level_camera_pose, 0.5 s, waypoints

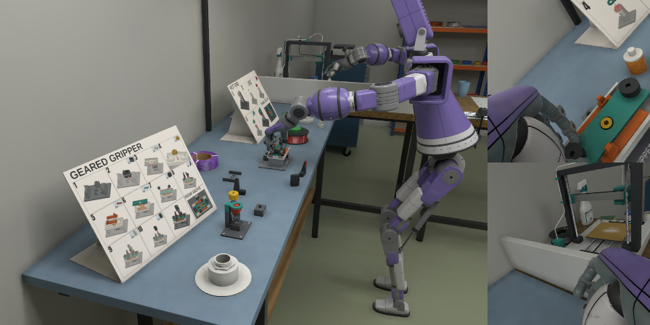R 457 431 2251, -71 71 -3, -4 0 100, 30, tips 16 16 107, 16 78 108, 6 44 74, -10 40 66. L 131 581 1488, 0 100 -1, 79 0 -61, 15, tips 25 -32 124, 26 -65 125, 4 -58 123, -10 -43 55. Base. Camera 657, 0 39 92, 100 0 0
R614608813429571497496500600030t500500500i500500500m500500500r500500500 L533645622500600499579500439015t500500500i500500500m500500500r500500500 B500500500

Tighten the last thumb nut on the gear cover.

Ri500500499r500500499 L533645623500600500579500438037t491510500i499492500m502485501r500502508
